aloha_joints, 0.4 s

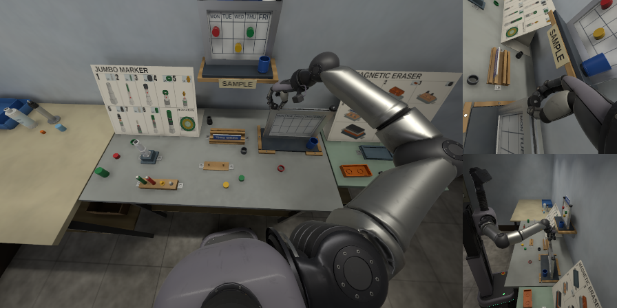R joints 103 72 84 94 -78 -61 -12, 534 -273 1005, -1 -1 -100, 84 54 -2, 18, tips 12 23 104, 20 55 105, 5 54 105, -8 34 48. Torso joints 755. Base. Head -12 59. Camera 117 -16 1413, 51 -10 -86, -20 -98 0
[1.803, 1.253, 1.459, 1.640, -1.369, -1.059, -0.213, 0.23, 0.012, 0.023, 0.104, 0.020, 0.055, 0.105, 0.005, 0.054, 0.105, -0.008, 0.034, 0.048, 0.755, 0.000, 0.000, 0.000, -0.206, 1.028]

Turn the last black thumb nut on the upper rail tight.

[1.895, 1.173, 1.360, 1.875, -2.011, -1.344, 1.174, 0.04, 0.015, 0.043, 0.098, 0.018, 0.044, 0.102, 0.005, 0.044, 0.102, -0.008, 0.035, 0.047, 0.755, 0.000, 0.000, -0.001, -0.205, 1.028]
